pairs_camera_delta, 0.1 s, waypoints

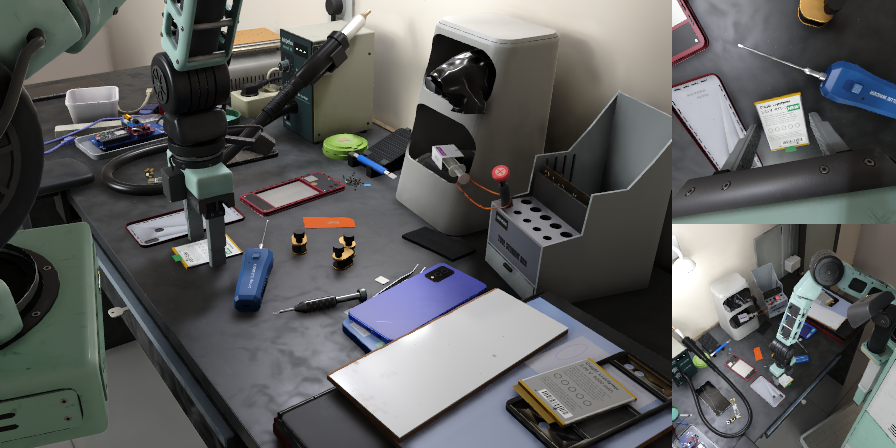R -172 25 962, 0 88 48, 50 42 -76, 68. Camera 493, 0 -88 -47

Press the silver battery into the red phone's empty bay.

position x=+1 y=-1 z=+0 rotation rx=-0.2 ry=-0.7 rz=-0.4 grip=-3
